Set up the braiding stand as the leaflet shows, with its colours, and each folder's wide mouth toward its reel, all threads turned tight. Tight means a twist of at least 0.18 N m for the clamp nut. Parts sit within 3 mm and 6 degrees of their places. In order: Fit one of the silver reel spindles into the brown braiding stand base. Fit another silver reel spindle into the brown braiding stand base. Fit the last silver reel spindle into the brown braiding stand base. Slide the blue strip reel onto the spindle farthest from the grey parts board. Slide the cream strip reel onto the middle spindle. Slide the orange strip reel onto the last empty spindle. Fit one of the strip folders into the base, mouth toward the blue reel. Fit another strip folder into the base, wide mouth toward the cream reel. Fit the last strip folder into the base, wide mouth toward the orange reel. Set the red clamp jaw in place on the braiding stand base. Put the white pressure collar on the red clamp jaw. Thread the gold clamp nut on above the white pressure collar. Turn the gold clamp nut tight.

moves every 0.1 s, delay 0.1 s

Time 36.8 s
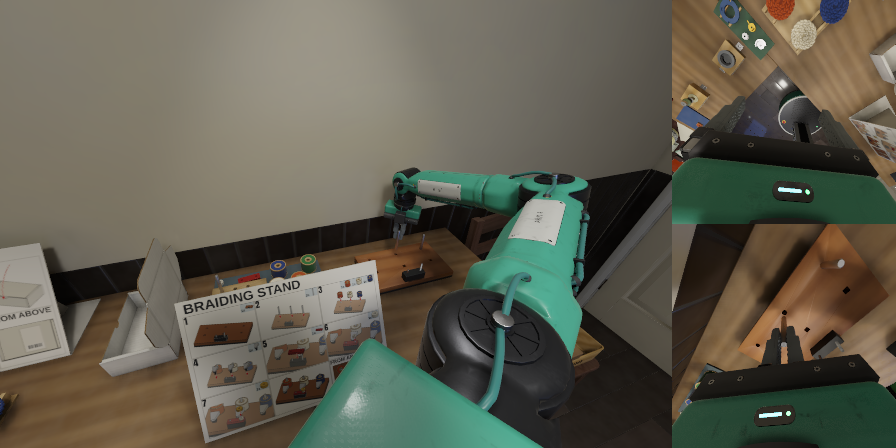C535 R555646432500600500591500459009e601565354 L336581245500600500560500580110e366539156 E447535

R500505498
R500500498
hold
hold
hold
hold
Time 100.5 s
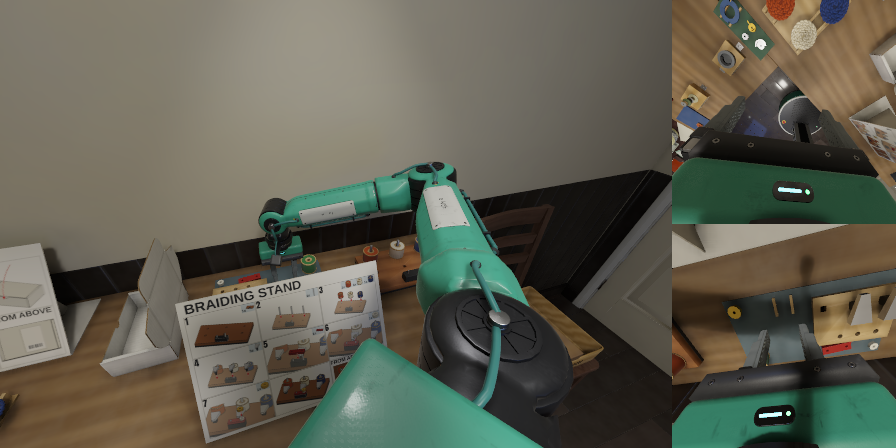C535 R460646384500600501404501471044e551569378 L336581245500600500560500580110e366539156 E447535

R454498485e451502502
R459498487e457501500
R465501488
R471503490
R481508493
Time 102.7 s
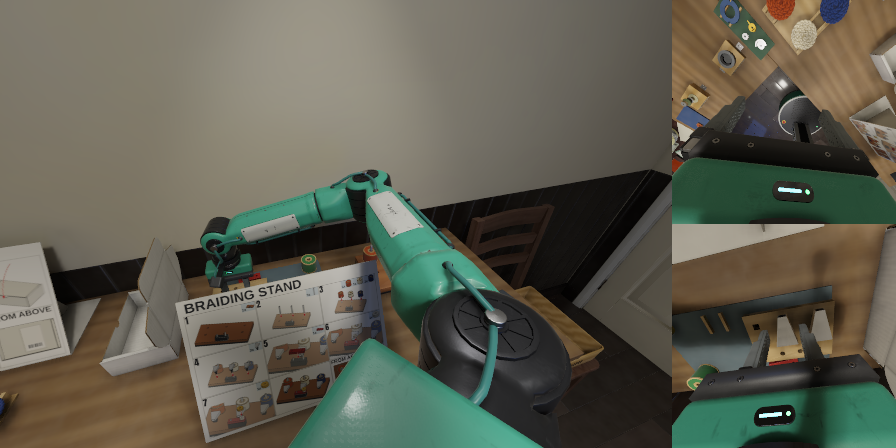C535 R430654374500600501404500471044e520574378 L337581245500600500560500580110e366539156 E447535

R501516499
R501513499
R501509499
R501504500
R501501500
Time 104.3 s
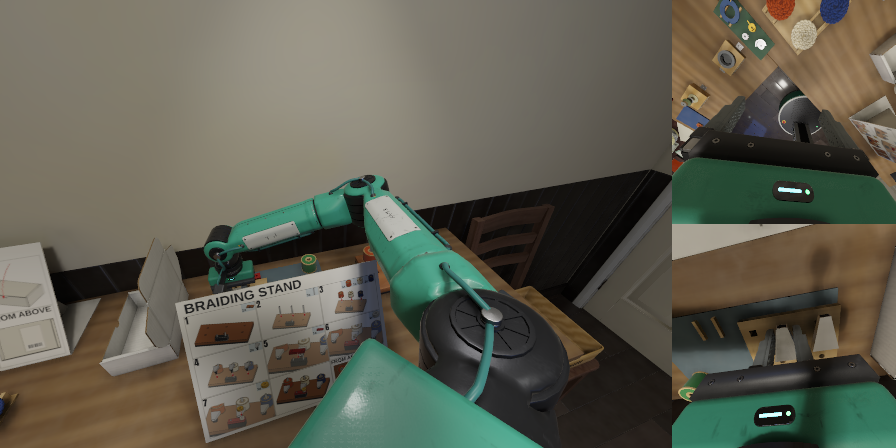C535 R430658374500600501404500471026e519576377 L337581245500600500560500580110e366539156 E447535

R501481499
R501488500
R501495500
hold
hold
R514495503
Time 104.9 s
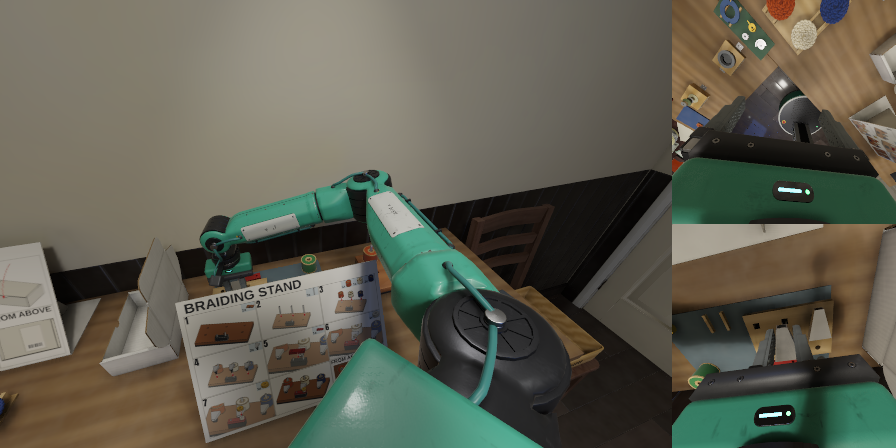C535 R430652374500600501404500471026e521574378 L337581245500600500560500580110e366539156 E447535

R528491507e523493503
R539490511e535492503
R546491513e541492502
R550491514
R551490515
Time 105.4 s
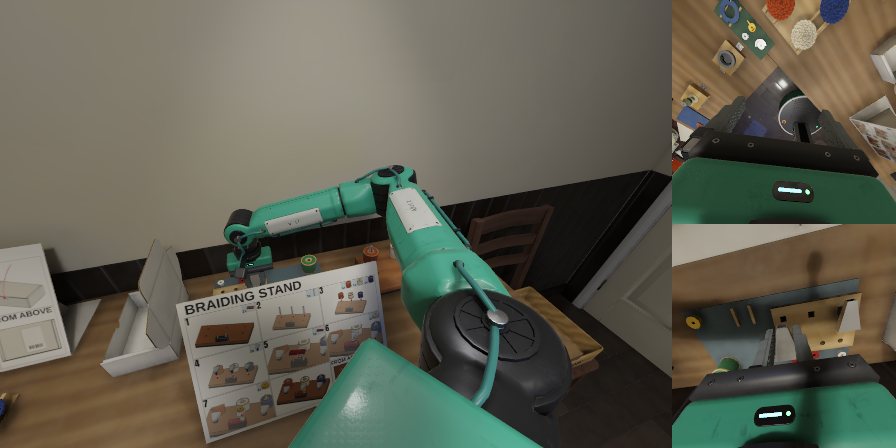C535 R446649379500600501404500471026e536570379 L337581244500600500560500580110e366539156 E447535

R551491515
R552491515
R552491515
R551491514
R551491514
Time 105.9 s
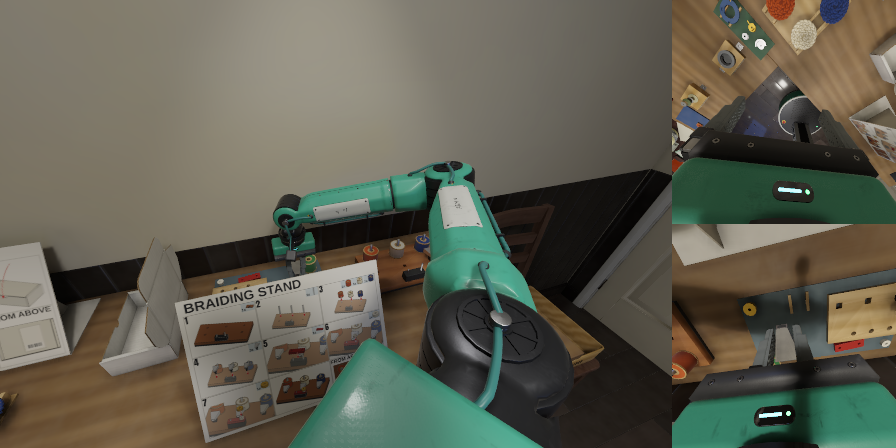C535 R474644388500600501404500471026e564567375 L336581245500600500560500580110e366539156 E447535

R551491515500499500500
R551492515
R551493515500500500500
R552495515
R552498515
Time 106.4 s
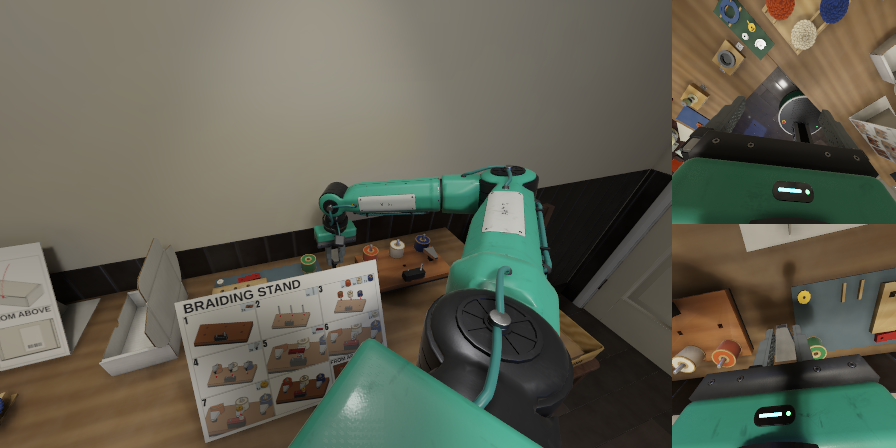C535 R502640397499600500405500470026e588565364 L336581245500600500560500580110e366539156 E447535

R551502514
R551505514
R551507515
R551508515
R549508514e517499484
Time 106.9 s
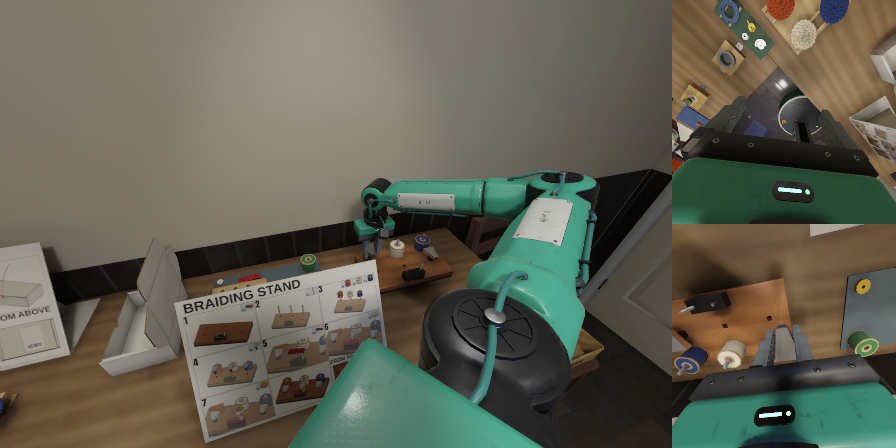C535 R530642406499600500405500470026e604563352 L336581245500600500560500580110e366539157 E447535

R547508513e514501486
R542507512e510501490
R537508510
R529511507
R521512505
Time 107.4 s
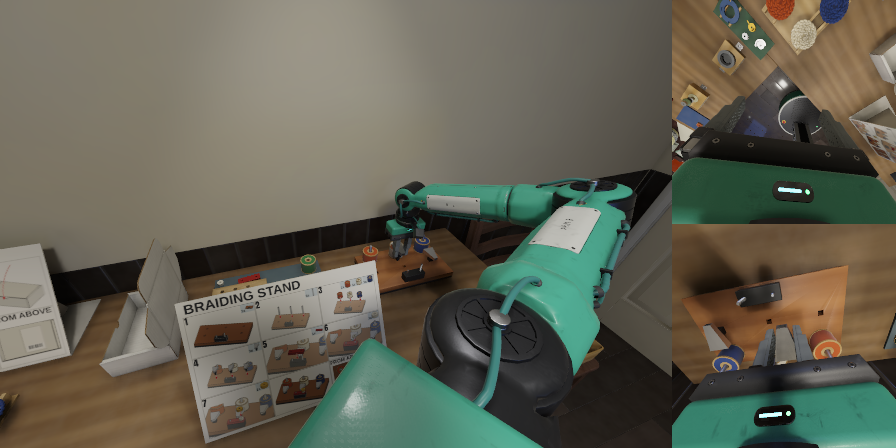C535 R555648413499600500405499470026e611563344 L336581245500600500560500580110e365539157 E447535

R511513502
R504512500
R501506499
hold
hold
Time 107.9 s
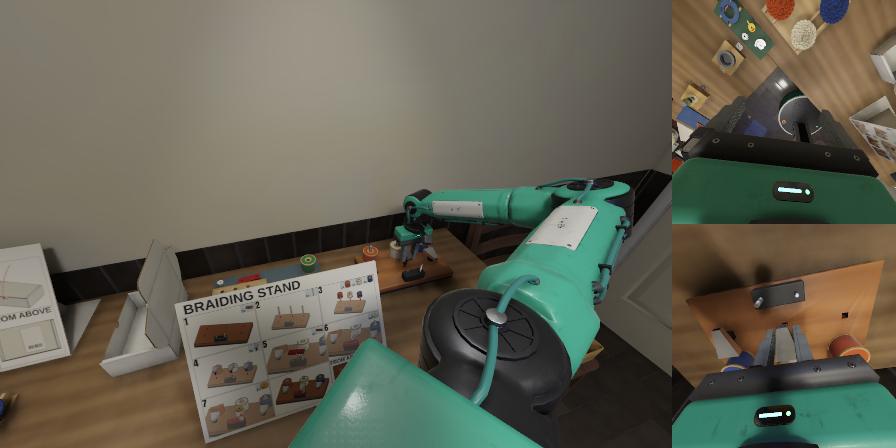C535 R561655415500600500405500470026e610563345 L336581245500600500560500580110e366539156 E447535

R500498498
hold
R499498498
hold
hold
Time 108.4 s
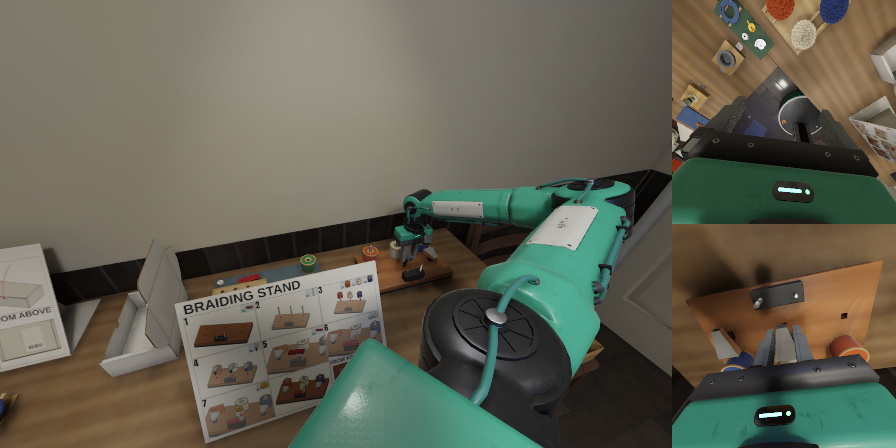C535 R560655415500600500405500470026e610563344 L336581245500600500560500580110e366539156 E447535

hold
R500502499501500500500
R500505499
R500505499
R500503499
R500503499
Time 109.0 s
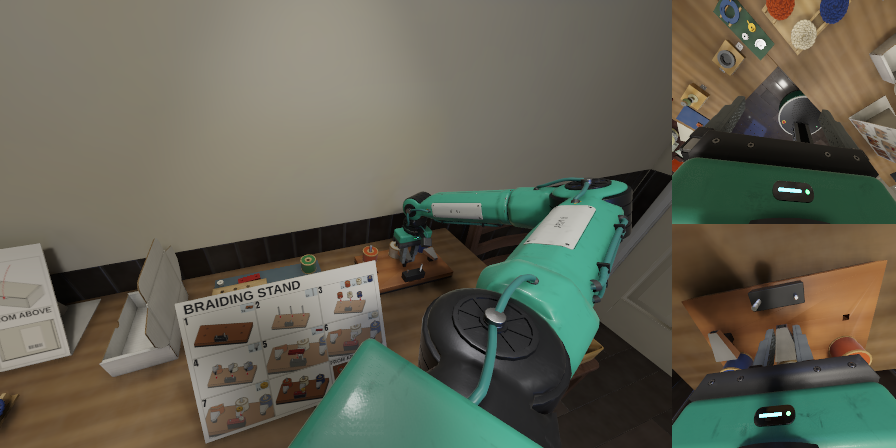C535 R560657415500600501405500470026e610563345 L336581245500600500560500580110e366539156 E447535

R500503499
R500506499
R500509498
R500508498
R500504499
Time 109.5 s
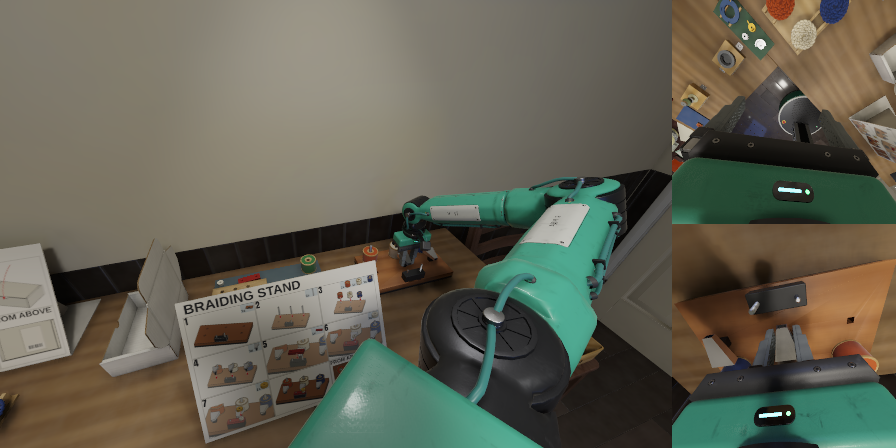C535 R560660415500600501405500470026e609563346 L336581245500600500560500580110e366539156 E447535

hold
hold
hold
R500501498500500500510
hold
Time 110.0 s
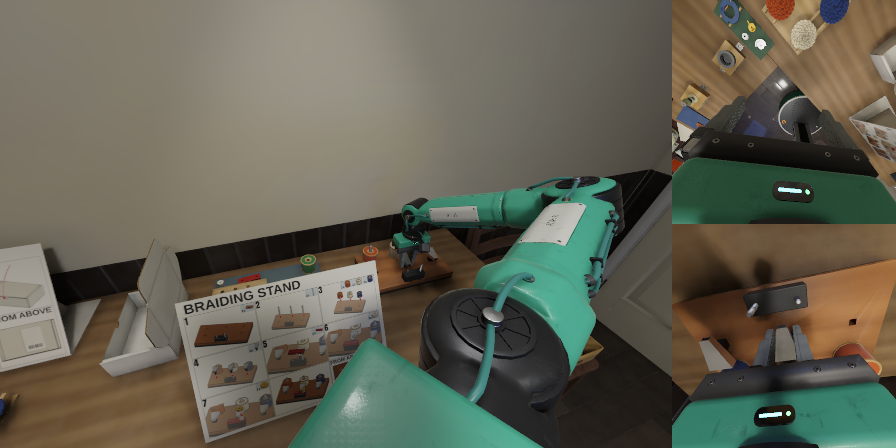C535 R560661415500600501405500470026e608563347 L336581245500600500560500580110e366539157 E447535

hold
R501498499
R500495499
R498484498e504501496
R492473496500500500508e506502493
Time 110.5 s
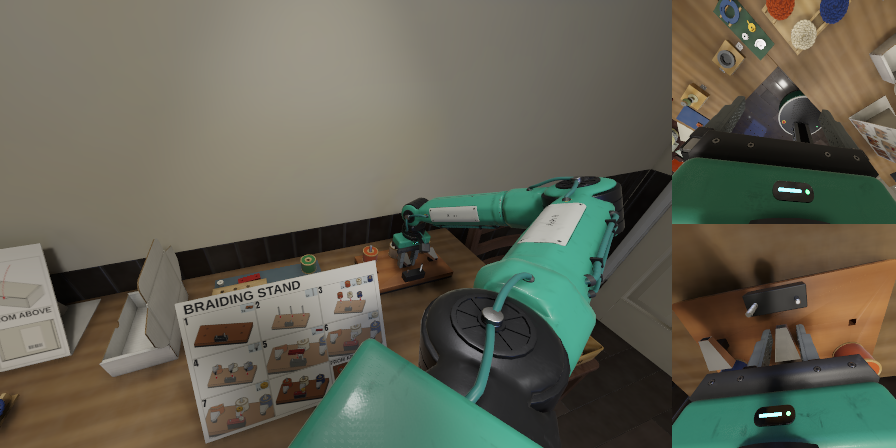C535 R560661415500600501405500470036e608563347 L336581245500600500560500580110e366539156 E447535

R477472492
R462478487
R452485484
R448491483
R448493483
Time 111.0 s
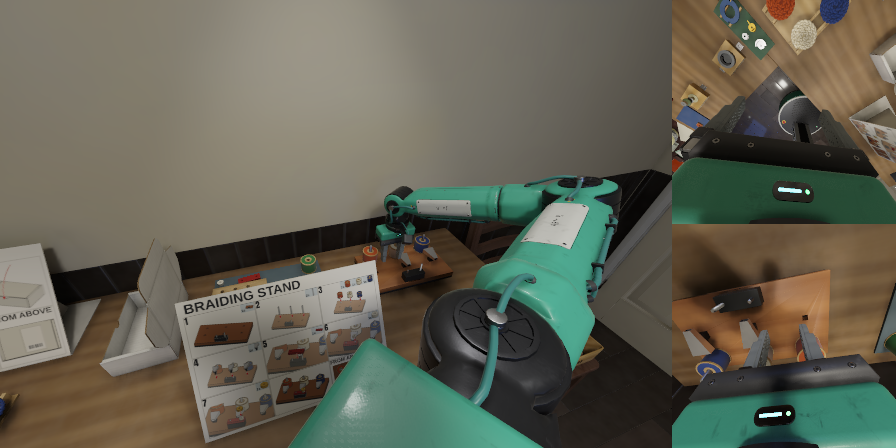C535 R542649409500600501405500470044e608563348 L336581245500600500560500580110e366539157 E447535

R449494483
R448494483
R448495482
R448496483
R448498483
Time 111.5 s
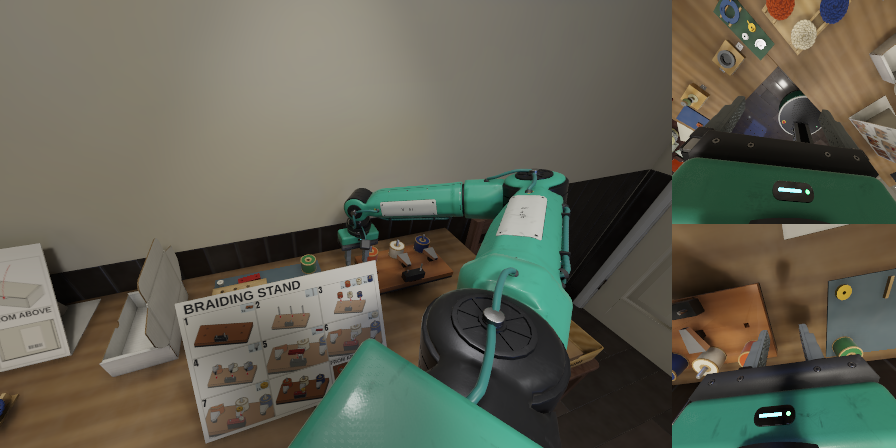C535 R513647400500600501405501470044e595565359 L336581245500600500560500580110e366539156 E447535

R449498483
R449498482e460502523
R449498482e457500522
R448497483
R448498483
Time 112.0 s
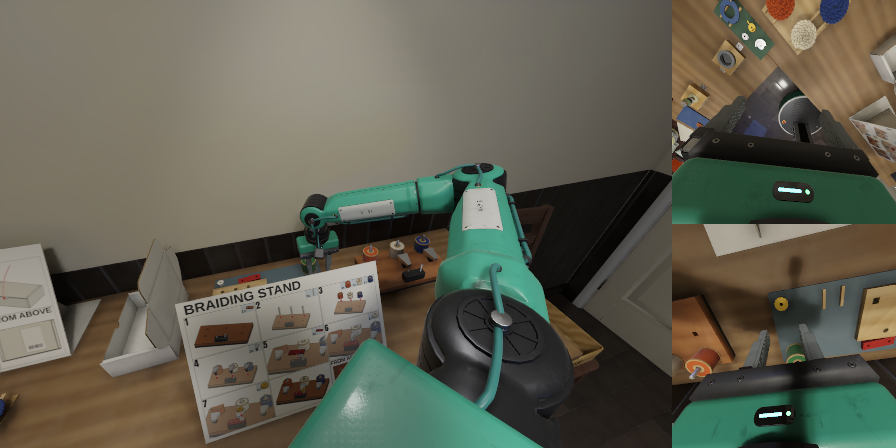C535 R484646391500600501405500470044e575566371 L336581245500600500560500580110e366539156 E447535

R448498483499500500500
R449498483
R449498483
R449498483e448501507
R448497483e447501504
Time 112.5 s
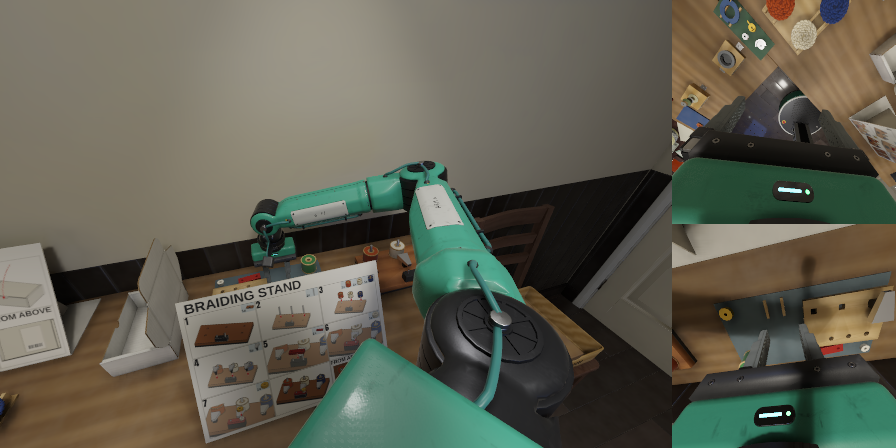C535 R455646382500600500405501470044e549569378 L336581245500600500560500580110e366539156 E447535

R449497484e448501501
R451499484
R453498485
R458499486
R465501488
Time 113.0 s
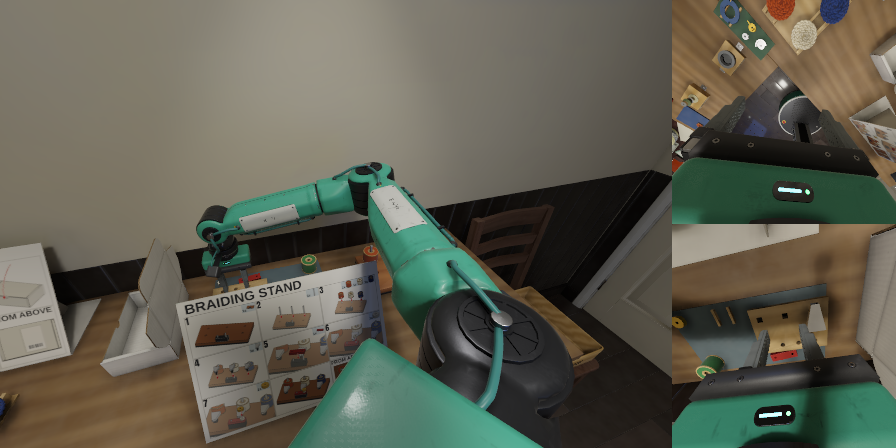C535 R428645373501600500405501470044e521569378 L337582245500600500560500580110e366539156 E447535

R472504490
R482508494
R491512497
R497508499
R500502499
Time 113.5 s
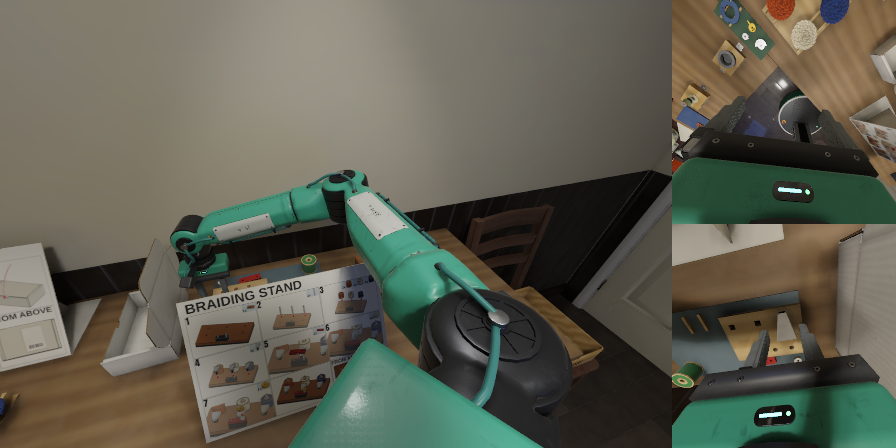C535 R416650370501600500405501470044e507572375 L337582245500600500560500580110e367539156 E447535

hold
R502499499500501500500
hold
hold
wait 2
R502499500
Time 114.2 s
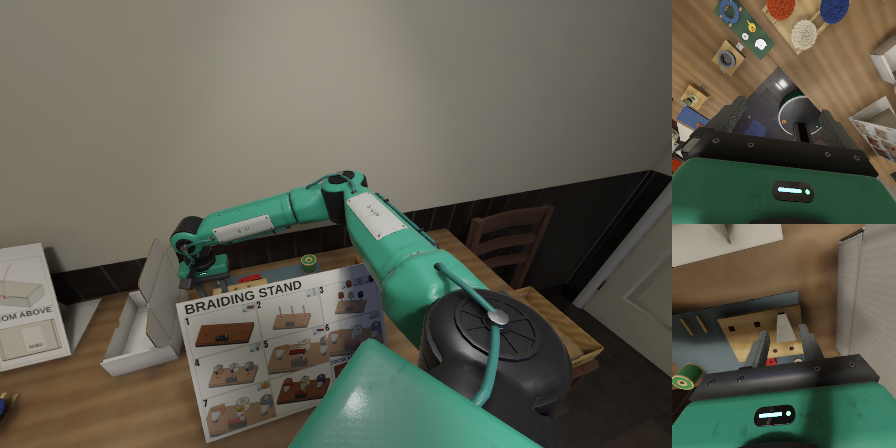C535 R416650370500600500404500471044e507573375 L337582245500600500560500580110e367539156 E447535

hold
R502500500
hold
R501499500
hold
R501503500
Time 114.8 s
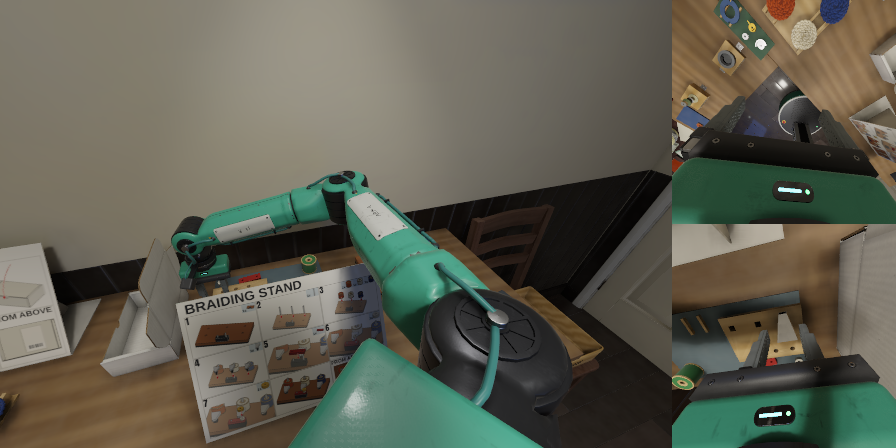C535 R417650370500600500404500471044e507573375 L337582245500600500560500580110e367539156 E447535

R501512500
R501518499
R501519499
R501517500
R501514500
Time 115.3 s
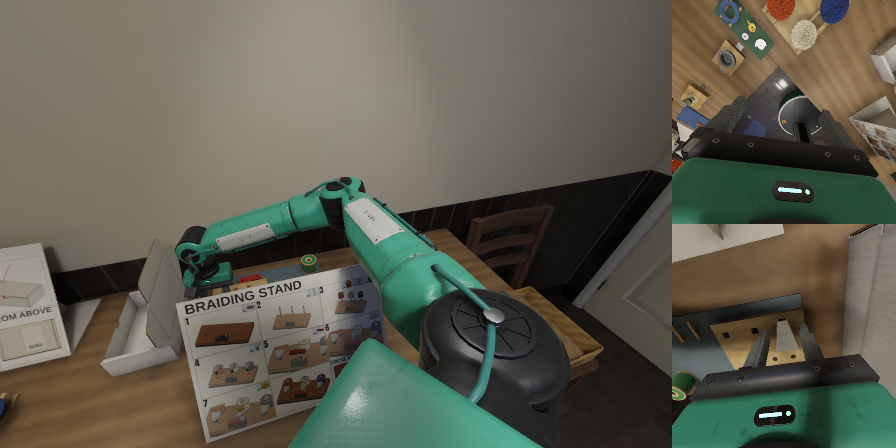C535 R417658370501600500404501471044e506576374 L337582245500600500560500580110e367539156 E447535

R502511500
R501507500
hold
R501500499
R501499499500499501460
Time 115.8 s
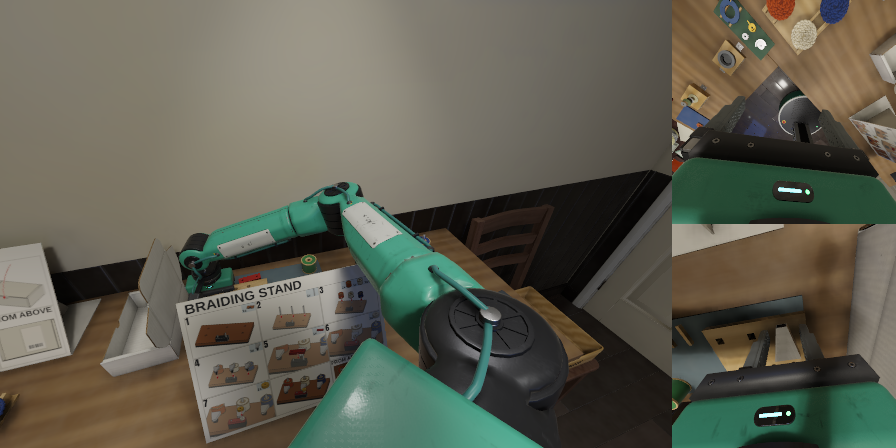C535 R416663370500600500404500471044e505579374 L337582245500600500560500580110e367539156 E447535

R501499499500500501460
R501499500500500500461
hold
R501499499
R501496499
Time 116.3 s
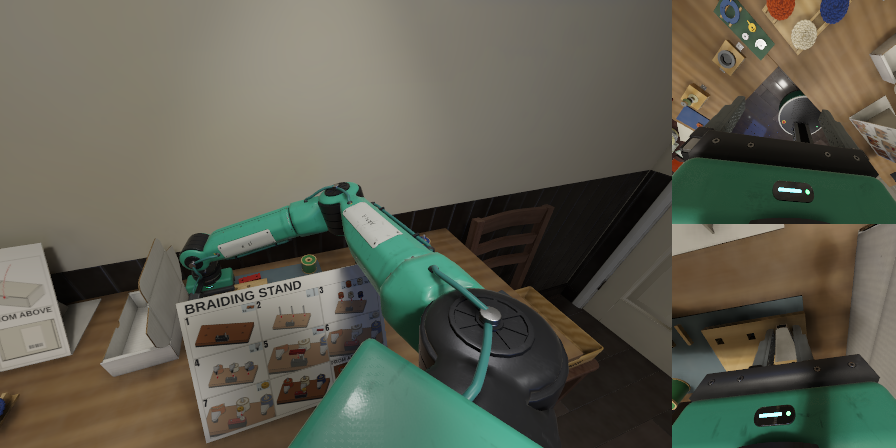C535 R416663370500600500404500471026e506579374 L337582245500600500560500580110e366539156 E447535

R501492500
R501487500e499491501
R501483499e499490501
R501480500
R501481500
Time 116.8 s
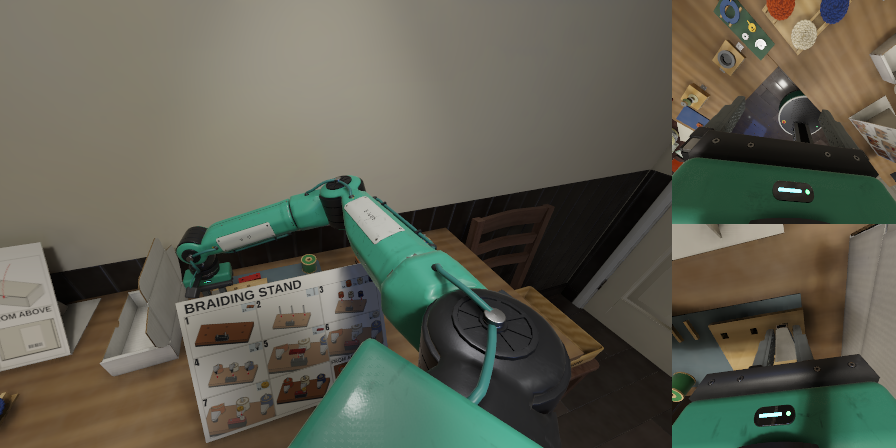C535 R416657370500600500404500471026e506576374 L337581245500600500560500580110e367539156 E447535

R502488499
hold
hold
hold
R513495503
R528491508
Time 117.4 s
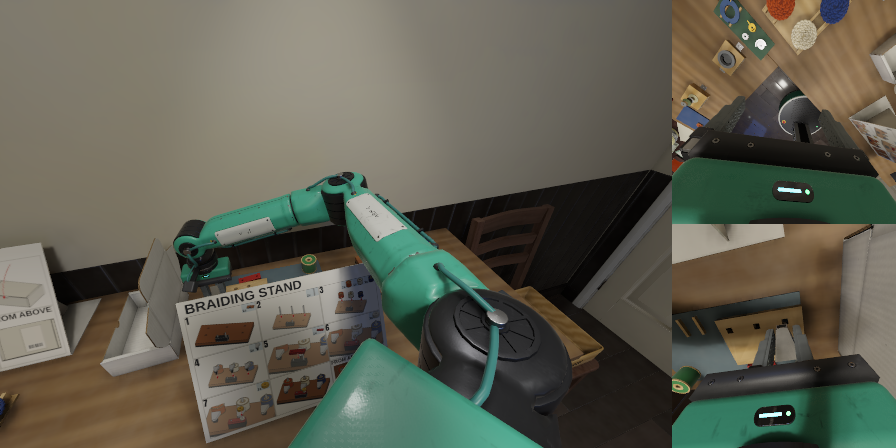C535 R417653370500600500404500471026e507574375 L337581244500600500560500580110e367539156 E447535

R540490512
R548491514
R551492515
R552492515
R552492515
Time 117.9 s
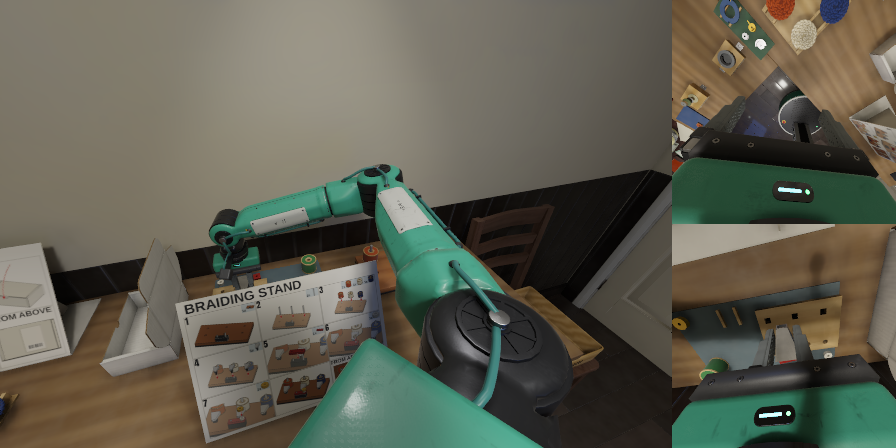C535 R438648377499600500404500470026e529571379 L337581244500600500560500580110e366539156 E447535

R552492515e545491498
R552492515
R552491515
R552492515
R552492514
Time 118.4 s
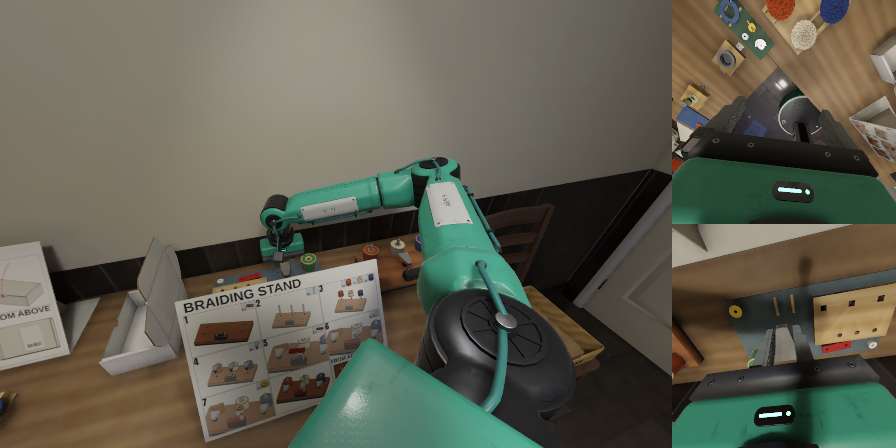C535 R467643386500600500404500470026e557566377 L336580245500600500560500580110e366539156 E447535

R552492515
R552492515e541495483
R552492515
R551493515
R551496514
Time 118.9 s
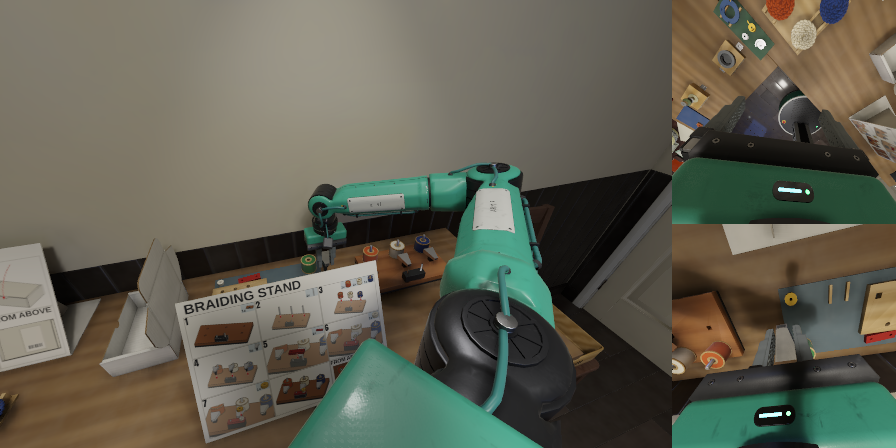C535 R495640395500600500404500470026e583565367 L336581245500600500560500580110e366539156 E447535

R552499515
R550505514
R546511513
R541515512
R534516509
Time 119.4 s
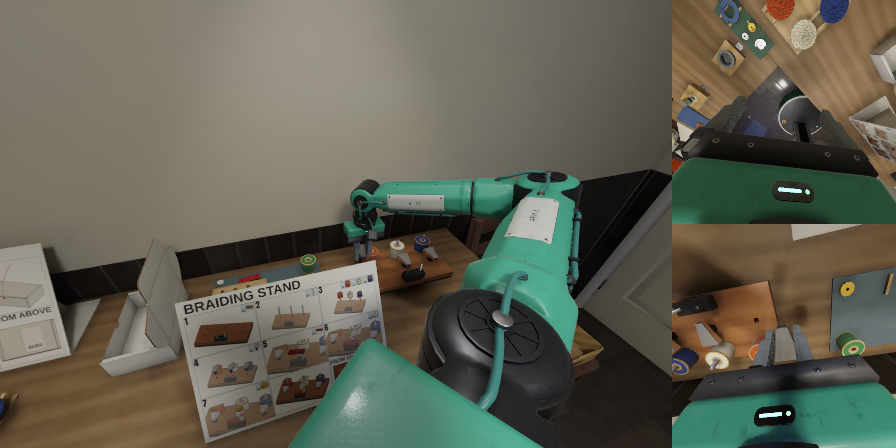C535 R522642404500600500404500470026e599565356 L336581245500600500560500580110e366539156 E447535

R526517507
R519517505
R511515502
R504513499
R501507499
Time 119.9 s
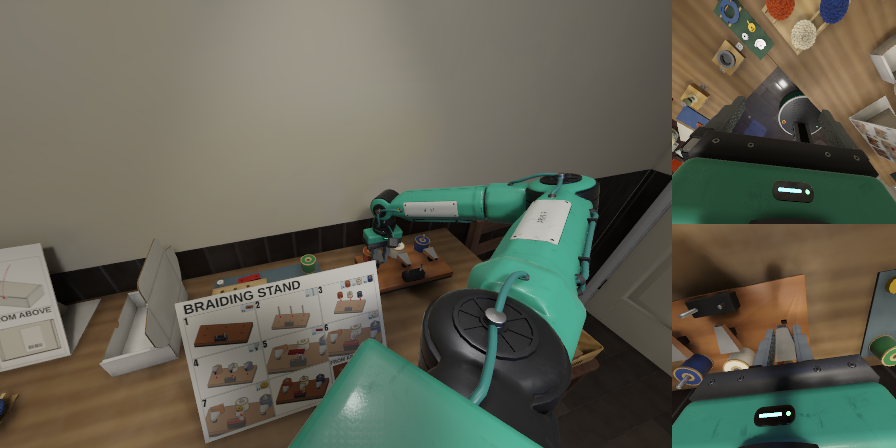C535 R535652408500600500404500470026e603564352 L336581245500600500560500580110e366539156 E447535

hold
hold
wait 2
R499498498
R498498498
hold
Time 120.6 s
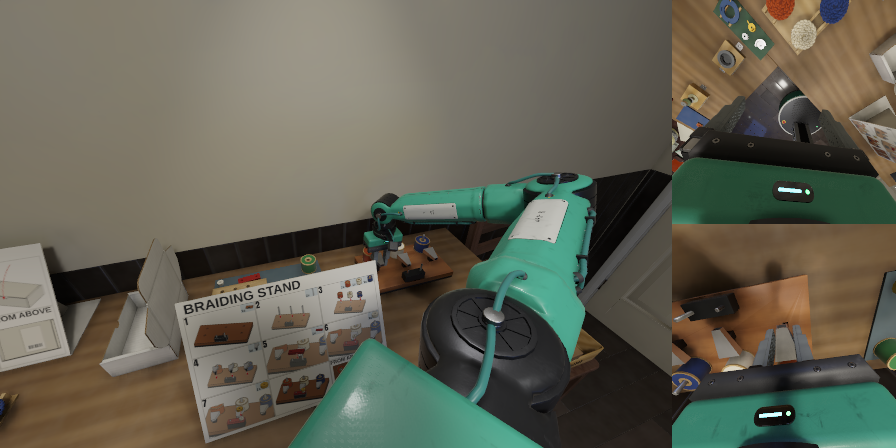C535 R536654408500600500404500471026e603564353 L336581245500600500560500580110e366539156 E447535

hold
hold
R501502499501500501500
R501505499
R501505498501500500500
